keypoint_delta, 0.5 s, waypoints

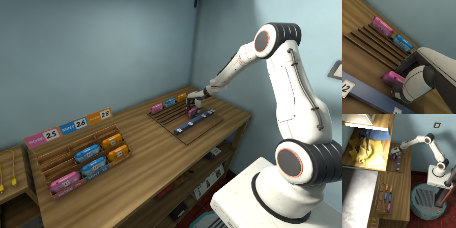R 173 637 909, -1 100 1, -68 -1 74, 25, tips 21 36 177, 34 81 179, 9 83 178, -14 57 85, -31 58 76. Base. Camera 1493, 2 59 81, 100 -4 0

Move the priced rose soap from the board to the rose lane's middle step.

R514483483482505522475491529t501504500i500511499m500508500r499499506l501497506 B500500500
